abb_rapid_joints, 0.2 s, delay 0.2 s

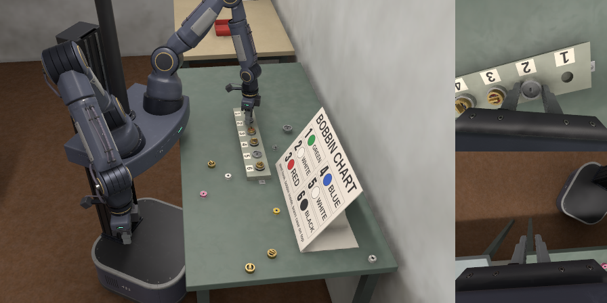R joints 42 16 -3 109 -20 43 -62, 308 -481 163, 0 0 -100, -50 86 0, 15. L joints 18 36 -11 120 -36 19 18, 353 338 47, 0 0 -100, -18 98 0, 39. Torso joints 581. Base. Camera 889 -1094 1155, -31 70 -65, 91 41 0
T_ROB_R: MoveAbsJ [41.8,15.5,-3.4,109.3,-19.7,42.6,-62.1], vmax, fine, tool0;
T_ROB_R: g_MoveTo 14.9;
T_ROB_L: MoveAbsJ [17.8,36.4,-11.4,119.7,-36.2,18.7,17.6], vmax, fine, tool0;
T_ROB_L: g_MoveTo 39.2;
Set_torso [580.7];
Set_base [0.0,0.0,0.0];

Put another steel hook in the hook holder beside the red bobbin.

T_ROB_L: MoveAbsJ [17.7,38.2,-12.1,119.2,-36.5,17.3,18.0], vmax, fine, tool0;
T_ROB_L: g_MoveTo 56.2;
